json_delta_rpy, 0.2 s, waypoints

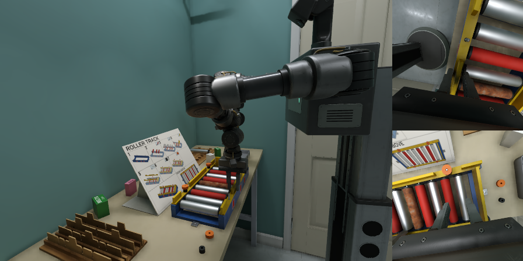R 422 -130 129, 25 -4 -97, -18 -98 0, 37. L 371 97 71, 0 -1 -100, 98 -18 0, 24. Base. Camera 327 861 452, 24 -95 -18, -97 -23 -5

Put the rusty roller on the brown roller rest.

{"right": {"position": {"x": 0.2, "y": 0.0, "z": -0.5}, "rotation": {"roll": -0.1, "pitch": 0.2, "yaw": 0.0}}, "left": {"position": {"x": 0.1, "y": 0.0, "z": 0.0}, "grip": 0.00}, "base": {"forward": 0.2, "left": 0.0, "turn_left": 0.0}}
